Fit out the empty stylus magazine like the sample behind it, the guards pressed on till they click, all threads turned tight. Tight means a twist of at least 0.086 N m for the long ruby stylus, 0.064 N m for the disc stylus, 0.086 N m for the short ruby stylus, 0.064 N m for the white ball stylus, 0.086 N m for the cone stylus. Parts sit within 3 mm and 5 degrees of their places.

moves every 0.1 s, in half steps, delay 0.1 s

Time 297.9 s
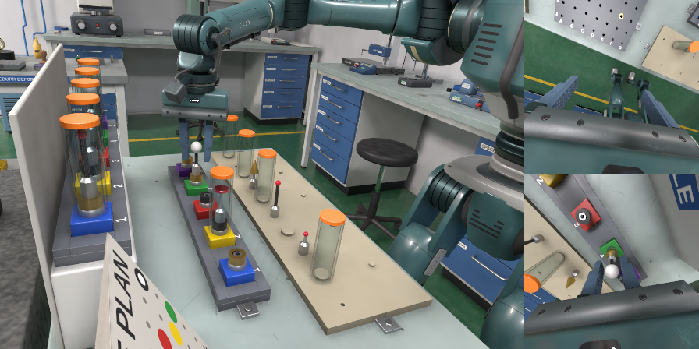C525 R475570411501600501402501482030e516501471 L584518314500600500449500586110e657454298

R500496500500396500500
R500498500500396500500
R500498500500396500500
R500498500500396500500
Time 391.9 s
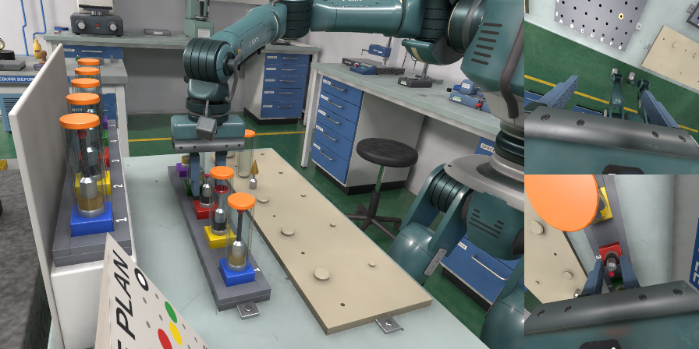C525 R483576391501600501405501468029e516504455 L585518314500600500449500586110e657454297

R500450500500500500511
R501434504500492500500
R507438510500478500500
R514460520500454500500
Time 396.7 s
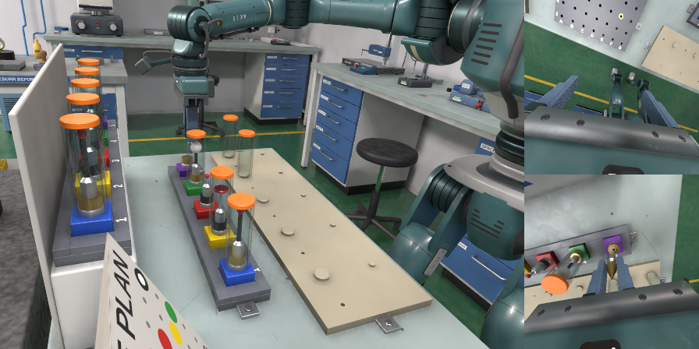C525 R468567430502600501455500589018e519501482 L585518314500600500449500586110e657454297

hold
hold
hold
R500504500
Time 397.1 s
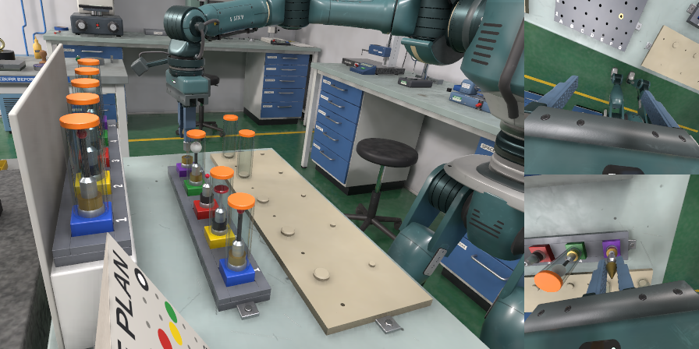C525 R468567431501600501449500586018e519501482 L585518314500600500449500586110e657454297

R500510500
R500514500
R500512500e497494497
R500512500e499496496
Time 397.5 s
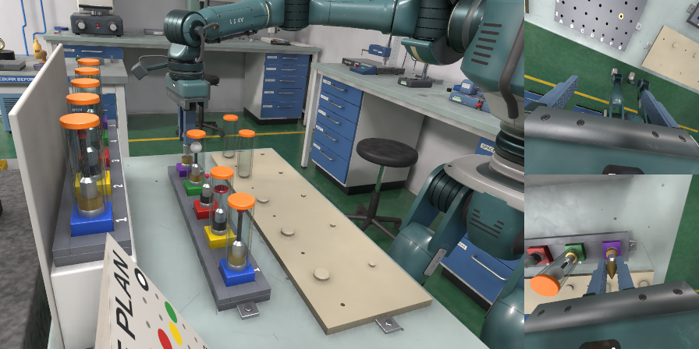C525 R468569431502600501449500586018e519501482 L585518314500600500449500586110e657454297

R499510499
R500508500
hold
hold
R501504501501544499500
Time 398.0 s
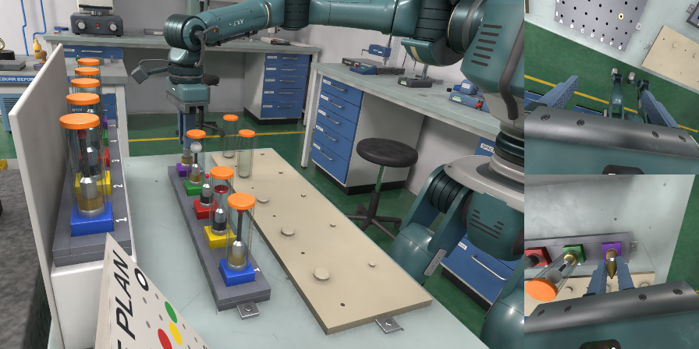C525 R468570430501600501449500586018e519501482 L585517314500600500449500586110e657454297

R501504501501590499500
R499504501500612500500
R499504501501612501500
R499504501501614501500
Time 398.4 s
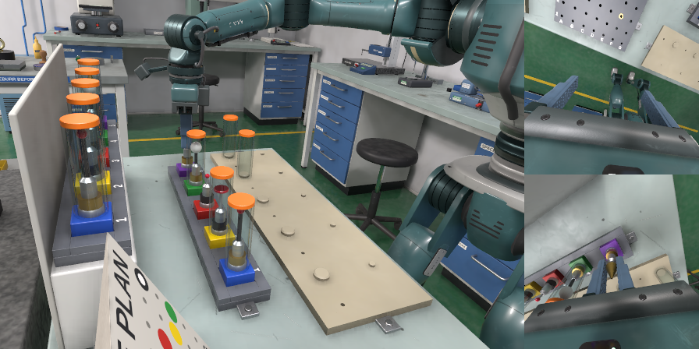C525 R468571431501600501509499600018e519501482 L585518314500600500449500586110e657454297

R500504503500614500500
R501504501500612500500e499496499
R501504501500612500500
R501504501500612500500
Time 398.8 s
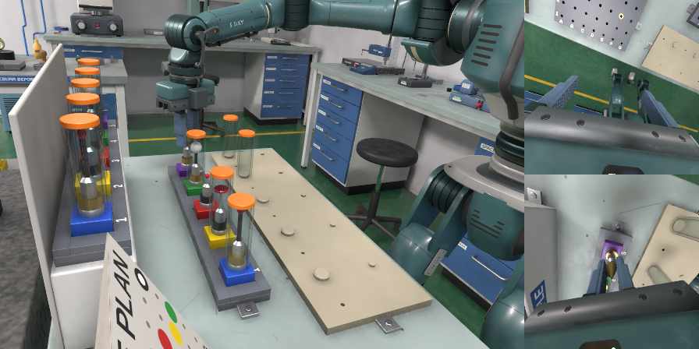C525 R468571431501600501579499562018e519501482 L585517314500600500449500586110e657453297

R501504501500614500500
R501504501501612499500
R501504501501612499500
R501504501500612500500e499494499 Le501500501
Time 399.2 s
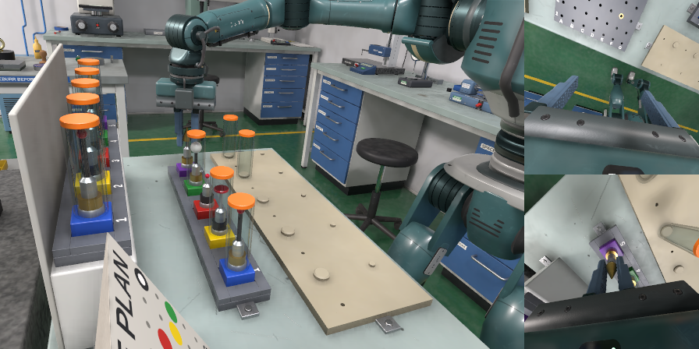C525 R468571431501600501599499484018e519501482 L585518314500600500449500586110e657453297

R500504500500614500500
R500504500501614499500
R500504500501612499500
R500504500500610500500
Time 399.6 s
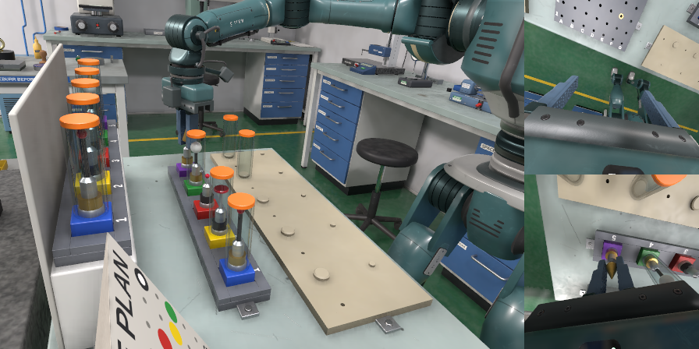C525 R468571431502600501555500417018e519500482 L585518314500600500449500586110e657453297

R500504500501612501500
R500504500501612501500e497494497
R500504500501612499500
R500504500500612500500
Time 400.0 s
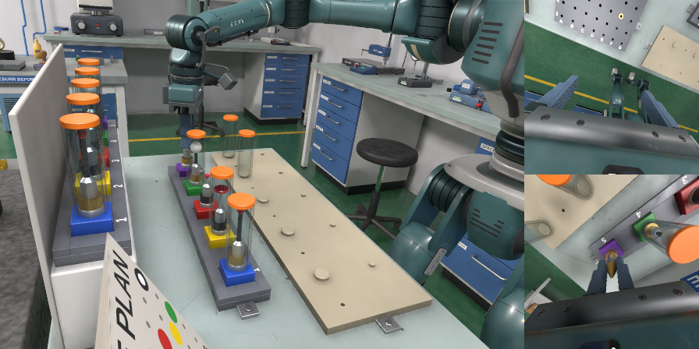C525 R468571430501600501477501403018e519499481 L585517314500600500449500586110e657453297

R500504500500612500500
R500504500500612500500
R500504500501612499500
R500504500501612499500e499494496 Le501500501
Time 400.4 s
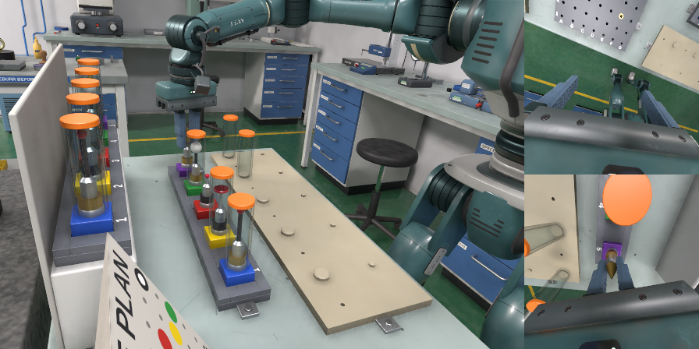C525 R468571430501600501413501450018e519500481 L585518314500600500449500586110e657453297

R500504500500612500500
R500504500500612500500
R499502501501606499500
R500502500501566499500
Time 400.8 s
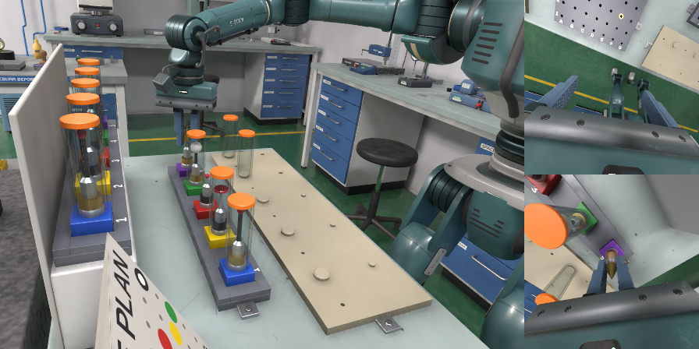C525 R468571430501600501404501529018e519499481 L585518314500600500449500586110e657453298

R500502500500526500500
hold
hold
R500502500500452500511
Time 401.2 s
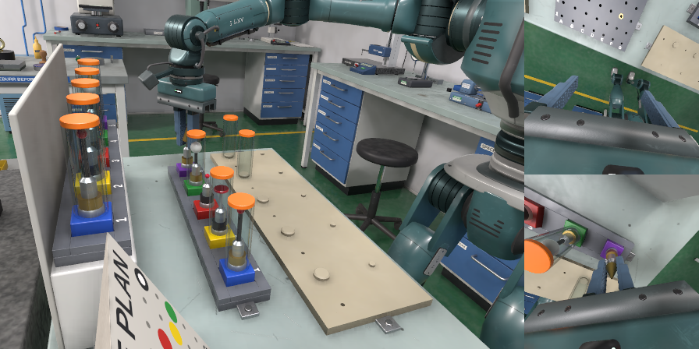C525 R468571430501600501412501548018e519499481 L585518314500600500449500586110e657453298

R500502500500406500500
R500502500500388500500
R500500500500388500500e500496500 Le501500501
R501498501499386499500
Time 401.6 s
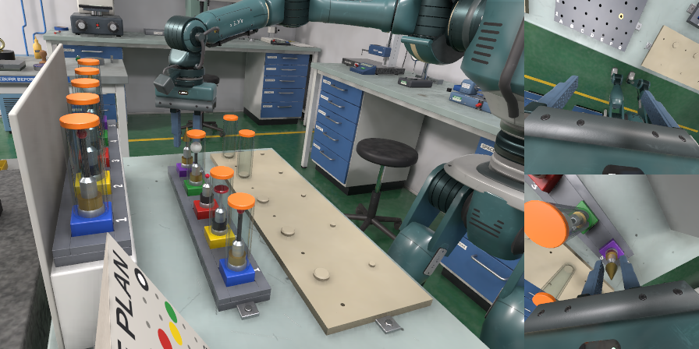C525 R468571430501600501401501486029e519499481 L585518314500600500449500586110e657453298

R500498500499386499500
R500500500500386500500
R500500500500386500500
R501500501500386500500
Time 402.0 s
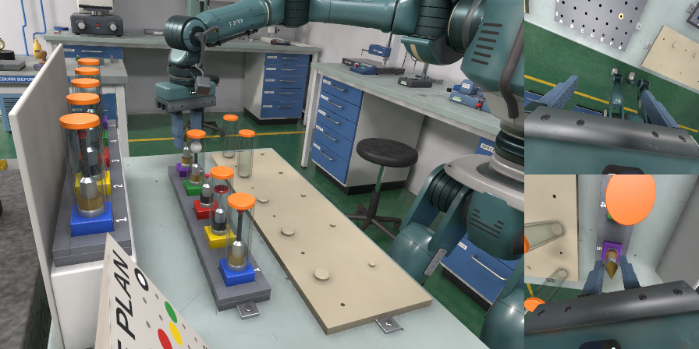C525 R468571430501600501444502417029e519500481 L585517314500600500449500586110e657453298

R501500501500388500500
R500500500499386499500
R497500500499386499500e500496500
R499500501499388501500
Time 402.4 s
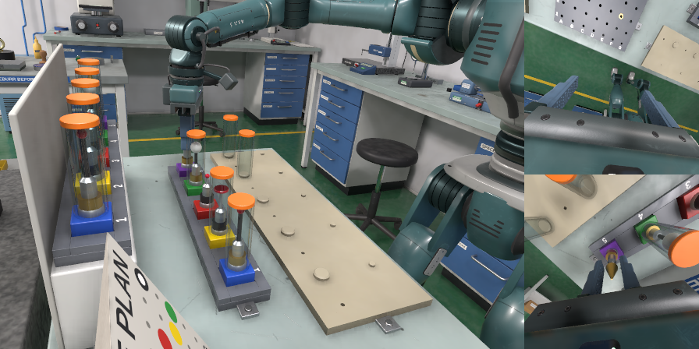C525 R468571431502600501523501403029e519500481 L585518314500600500449500586110e657453298

R500500500499386501500
R500500500499386499500
R500500500500388500500
R500500500500386500500
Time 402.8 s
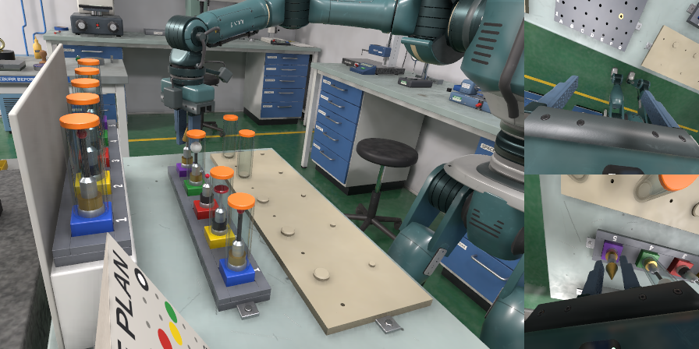C525 R468571431501600501587499451029e519501482 L585518314500600500449500586110e657453298

R500500500500388500500
R499500499499386499500
R500500500499386499500e499496499
R500500500500386500500
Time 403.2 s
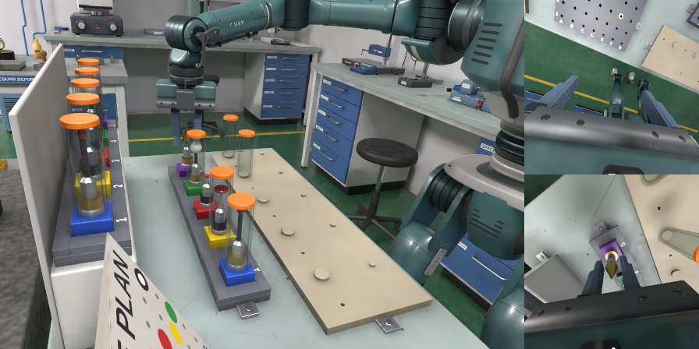C525 R468571431501600501595498532029e519501482 L585518314500600500449500586110e657453298

R500498500500388500500
R500500500500386500500
R500500500500386500500
R500500500500388500500
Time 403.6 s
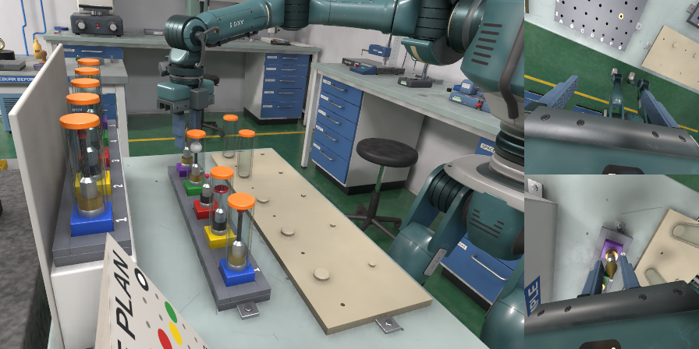C525 R468571431501600501541499591029e519501482 L585518314500600500449500586110e657453298

R500500500499386499500
R500500500499386499500e500496500
R500500500500394500486
R500498500500436500500
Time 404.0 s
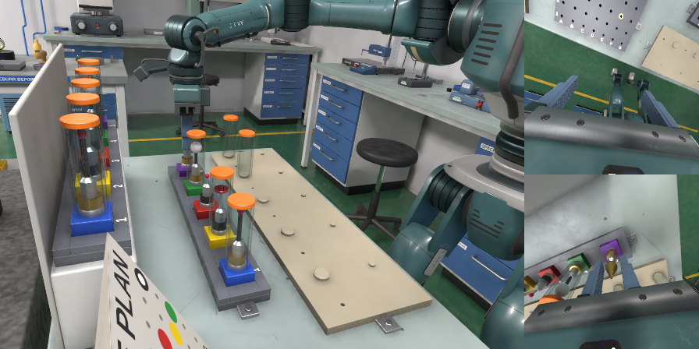C525 R468571431501600501460500592029e519501482 L585518314500600500449500586110e657453298

R500500500500490500500
R500502500500548500500
R500502500500590500500
R500502500500608500496
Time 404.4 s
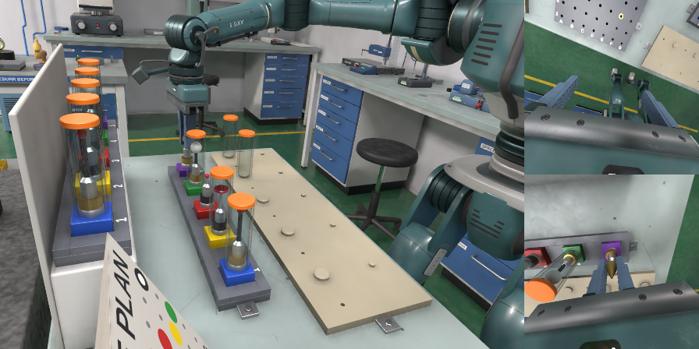C525 R468571431501600501465500594018e519502482 L585517314500600500449500586110e657453298

R500502500500612500500
R500502500500614500500
R500504500500614500500e499494499
R500504500500612500500
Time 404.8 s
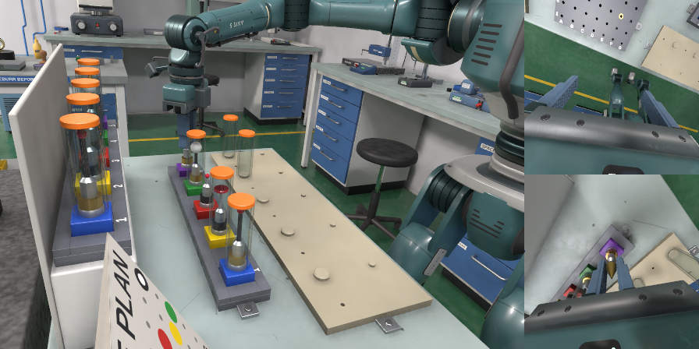C525 R468571431501600501545499589018e519501482 L585518314500600500449500586110e657453298

R500504500501612499500
R500504500501612499500
R500504500501612501500
R500504500501612501500
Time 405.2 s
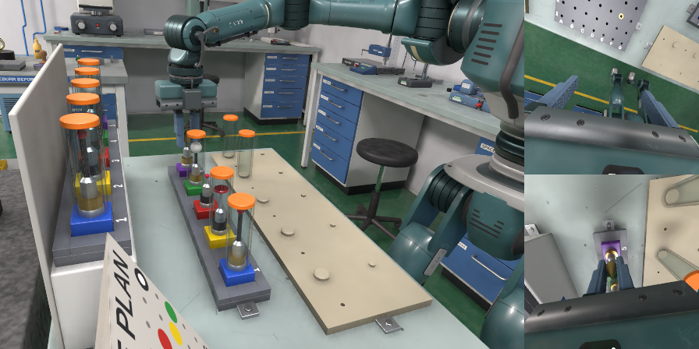C525 R468571431502600501596498527018e519501482 L585518314500600500449500586110e657453298

R500504500500612500500
R500504500500614500500e499494499
R500504500500614500500
R500504500501612499500
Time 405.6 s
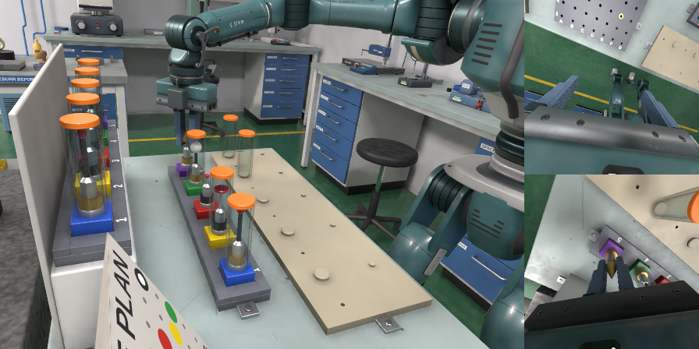C525 R468571431501600501585499448018e519500482 L585517314500600500449500586110e657453298

R500504500501612499500
R500504500500612500500
R500504500501612501500
R500504500503612500500e499494499
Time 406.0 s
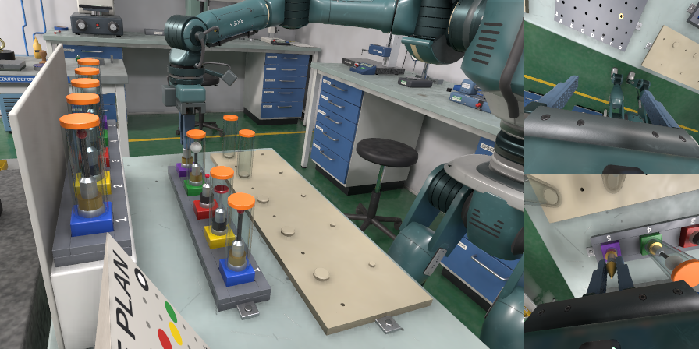C525 R468571431501600500520500402018e519500482 L585518314500600500449500586110e657453298

R500504500501612499500
R500504500500614500500
R500504500500614500500
R500504500500614500500
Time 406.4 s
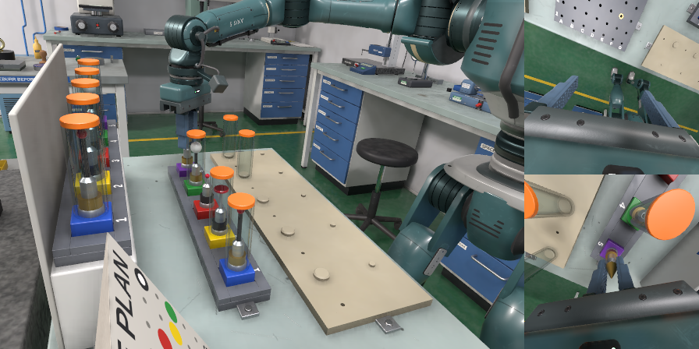C525 R468571431501600501442501419018e519500482 L585518314500600500449500586110e657453298

R500504500501612499500
R500504500501612499500e499494499
R500504500501612499500 Le499506496
R500504500501614501500
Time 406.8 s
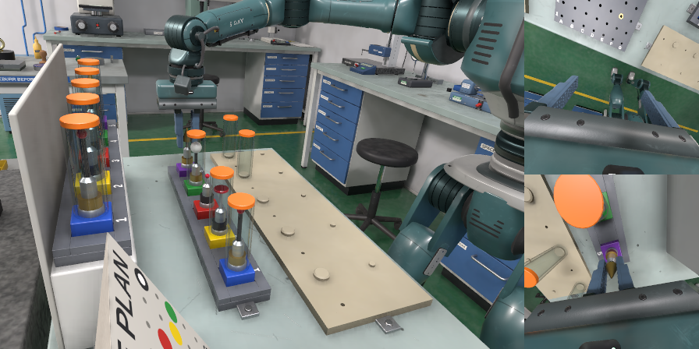C525 R468571431501600501401501488018e519499481 L585517314500600500449500586110e657453297

R500504500501604501500
R500504500500566500500
R500502500500526500500
hold
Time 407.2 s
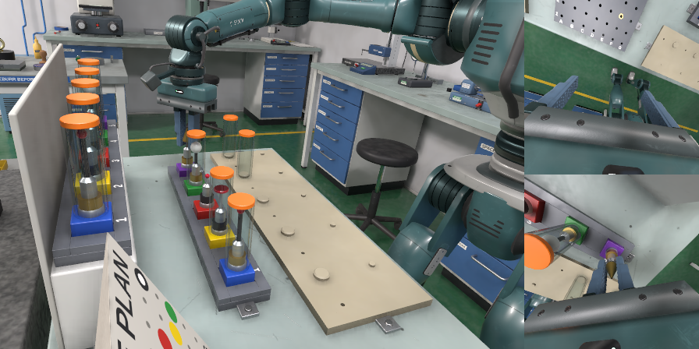C525 R468571431501600501411500546018e519499481 L585518314500600500449500586110e657454297

hold
R500502500500452500511e499496496
R500502500499406499500
R500502500500386500500
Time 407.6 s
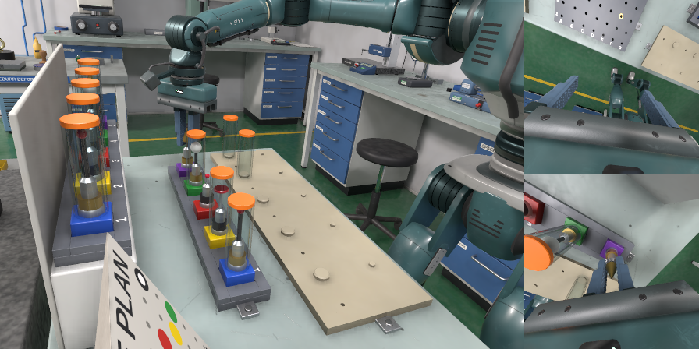C525 R468571431501600501404501526022e519499481 L585518314500600500449500586110e657454297

R500500500500388500500
R500500500500386500500
R499500501500386500500
R500500500500386500500
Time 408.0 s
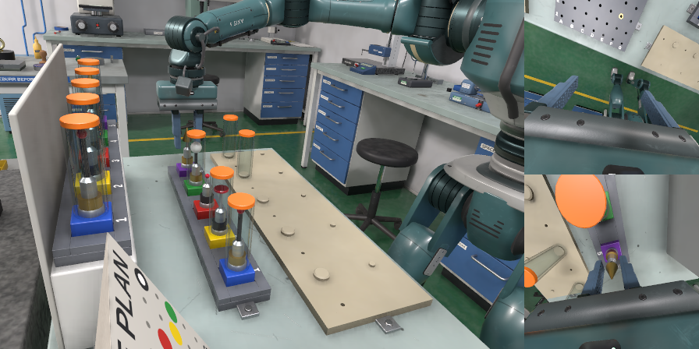C525 R468571431501600501416502447029e519500481 L585517314500600500449500586110e657454297

R500500500500386500500e497498500
R500500500500386500500
R500498500499386499500
R500500500499386499500
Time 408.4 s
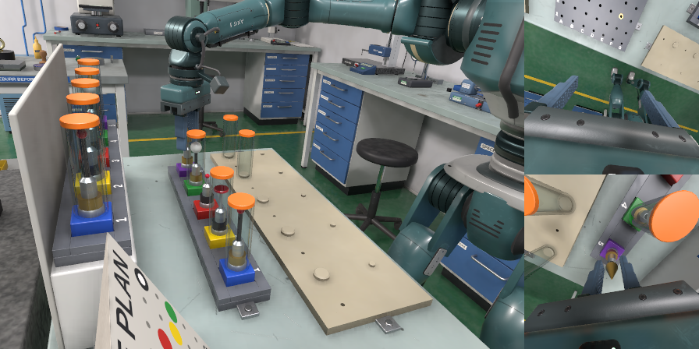C525 R468571431501600501482501402029e519500481 L585517314500600500449500586110e657454297

R500500500500386500500
R500500500500388500500
R500500500500386500500e499494501
R500500500499386499500
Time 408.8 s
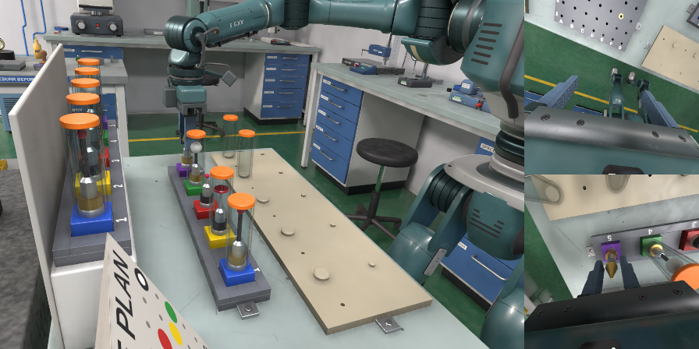C525 R468571431501600501561500420029e519500481 L585518314500600500449500586110e657454297

R499498499499386499500
R500500500499388499500
R500500500499388501500
R500500500499386501500
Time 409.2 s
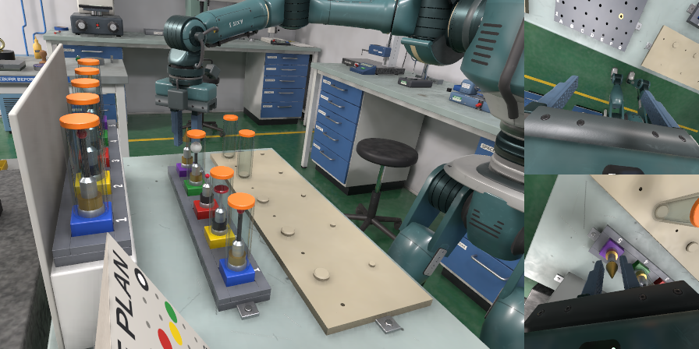C525 R468571431502600501600498491029e519501482 L585518314500600500449500586110e657454297

R500500500500386500500
R500500500500386500500
R500500500499386499500
R501500501499388499500e497496497
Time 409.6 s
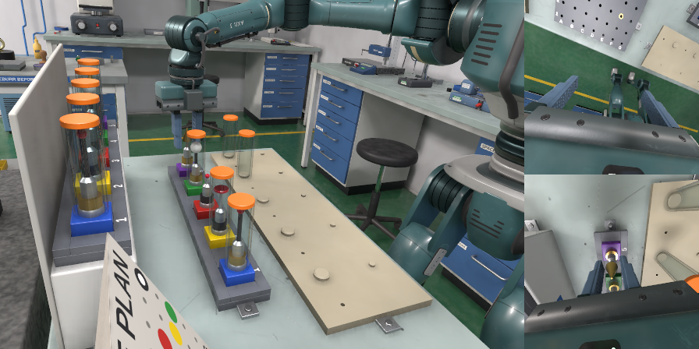C525 R468571430501600501573499568029e519502482 L585518314500600500449500586110e657454297

R500500500500388500500
R500498500500386500500
R500500500500388500500
R500500500500388500500
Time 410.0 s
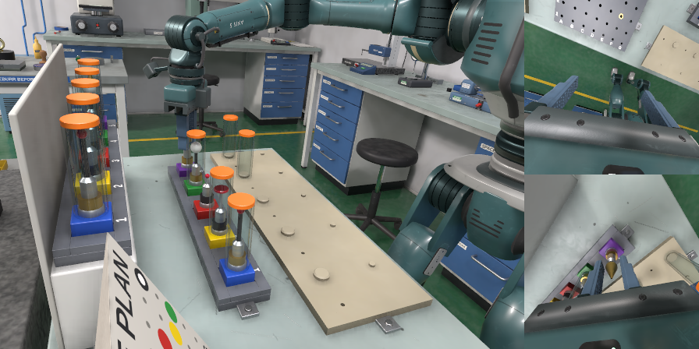C525 R468571431501600501500499600029e519501482 L585518314500600500449500586110e657454297

R500500500500394500486
R500500500500436500500
R500500500500488500500
R500502500500546500500
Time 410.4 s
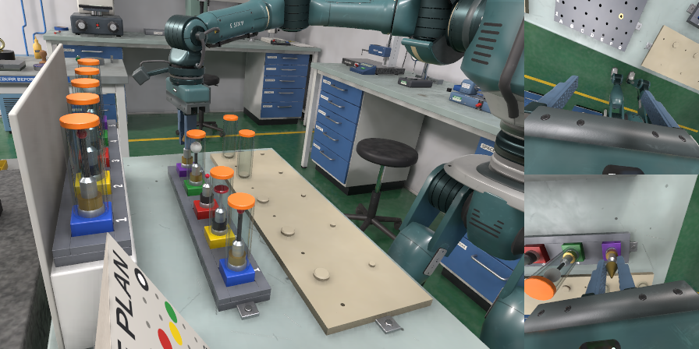C525 R468571431501600501444500583018e519502482 L585518314500600500449500586110e657454297

R500502500500590500500e499494499
R500502500500610500500
R500502500500614500500
R500504500500612500500
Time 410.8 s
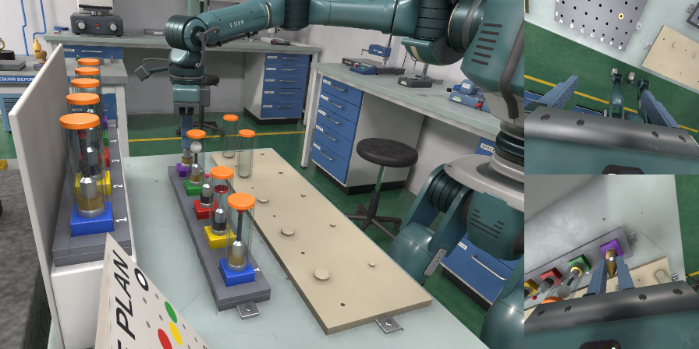C525 R468571431501600501505499600018e519501482 L585518314500600500449500586110e657454297

R500504500501612499500
R500504500501614499500
R500504500500612500500
R500504500501612501500e500494500
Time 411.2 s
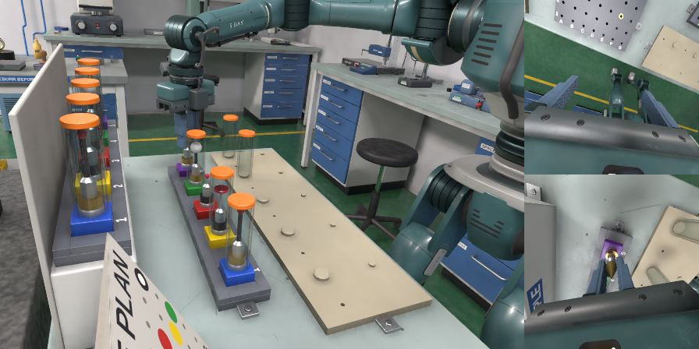C525 R468571431501600501577498564018e519502482 L585518314500600500449500586110e657454297

R500504500501612501500
R500504500500612500500
R500504500500614500500
R500504500500614500500
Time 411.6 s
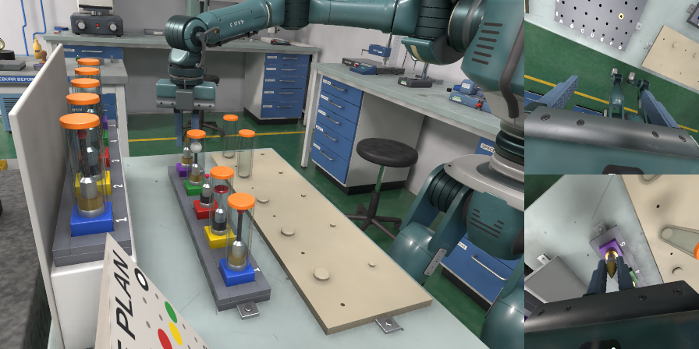C525 R468571431501600501599499487018e519501482 L585518314500600500449500586110e657454297

R500504500500612500500e497496497
R500504500500612500500
R500504500501612499500
R500504500501614499500
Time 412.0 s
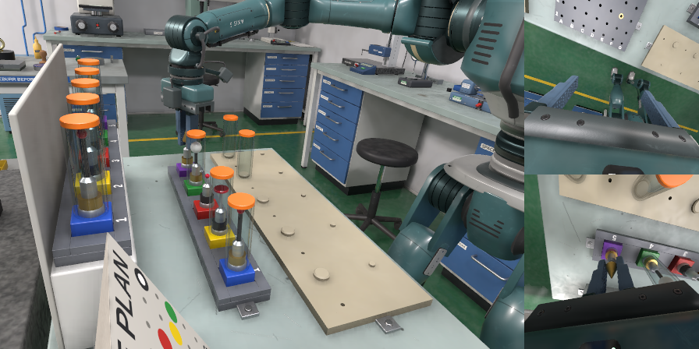C525 R468571431501600501558500419018e519500482 L585518314500600500449500586110e657454297

R500504500500614500500
R500504500501612501500
R500504500501610501500e497494497
R500504500500612500500
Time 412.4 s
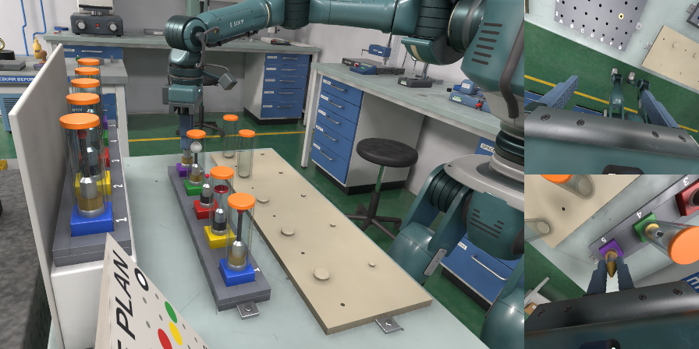C525 R468571431501600501479501402018e519500482 L585517314500600500449500586110e657454297

R500504500500612500500
R500504500501614499500
R500504500501614499500
R500504500500614500500
